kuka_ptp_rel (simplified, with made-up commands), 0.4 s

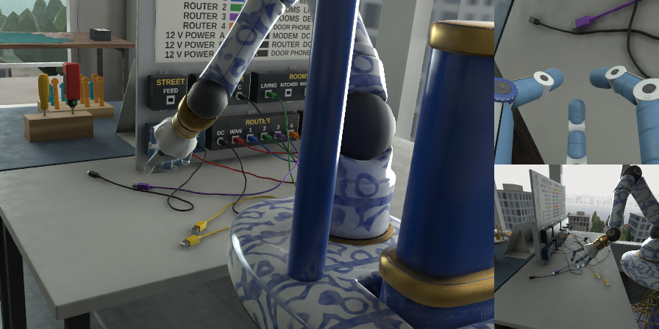R joints 13 35 48 139 44 -44 137, 495 194 914, 69 16 -70, -68 -17 -71, 30, tips 0 -23 147, 20 11 146, -20 12 146. Torso joints 539. Base. Camera -637 549 1315, 84 -43 -32, -43 -90 7

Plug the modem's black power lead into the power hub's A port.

PTP_REL {A1 -4.78, A2 1.23, A3 0.08, A4 -1.98, A5 4.48, A6 -1.92, A7 -1.43}
GRIP(29.2)
